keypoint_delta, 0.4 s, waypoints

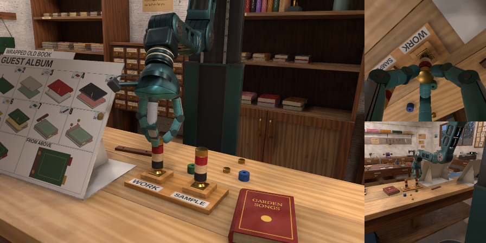R -49 211 620, 0 100 0, 15 0 99, 20, tips 0 -18 152, 16 9 152, -16 9 152. Base. Camera 320, 1 27 96, 100 -3 0

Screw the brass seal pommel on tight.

R500501500502499494498499504t500499500i501500500m499500500 B500500500
